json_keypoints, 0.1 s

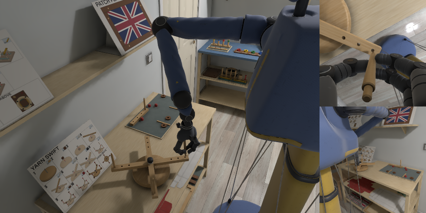R 441 74 143, -1 -1 -100, -71 -71 1, 3, tips 0 -15 158, 15 13 160, -15 9 159. Base. Camera 282 993 1112, 25 -78 -58, -96 -28 -4
{"arm": {"points": [441.5, 75.5, 263.2, 448.9, 82.7, 143.0, 432.5, 66.2, 143.3], "thumb": [0.0, -15.0, 158.5], "index": [15.2, 12.9, 160.4], "middle": [-15.2, 8.6, 159.4]}, "base": [0.0, 0.0, 0.000]}

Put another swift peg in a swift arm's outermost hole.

{"arm": {"points": [438.7, 72.9, 259.2, 449.2, 79.6, 139.4, 434.9, 65.2, 139.1], "thumb": [0.0, -12.9, 157.5], "index": [15.2, 9.9, 158.7], "middle": [-15.2, 8.4, 159.5]}}
